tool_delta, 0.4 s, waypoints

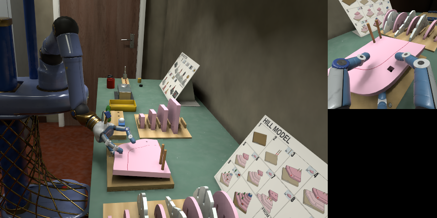R -98 540 934, 80 34 -49, -59 57 -57, 67, tips 0 -41 147, 35 21 147, -37 21 146. Base. Camera 617, 3 36 93, 100 -9 0

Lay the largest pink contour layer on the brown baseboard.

R494508463497496500504t500500500i500500500m496505501 B500500500
